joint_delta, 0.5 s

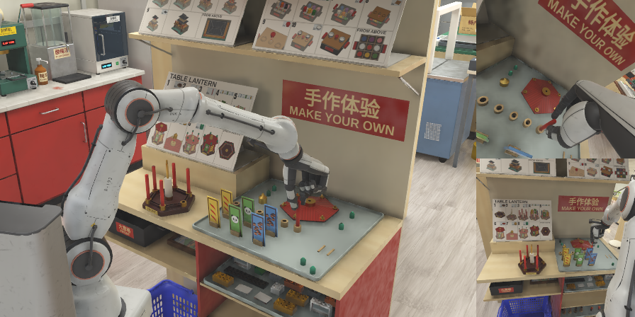R joints 48 18 96 11 37 -41, 547 -445 109, -1 1 -100, 86 -50 -1, 6, tips 21 46 177, 22 86 178, 9 62 105, -14 57 94, -30 55 85. Torso joints 453. Base. Camera -814 -572 831, 90 21 -39, 22 -97 0

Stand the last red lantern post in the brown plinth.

R500499502502497500494t500505500i500495500m500500500r500500500l500501499 B500500500
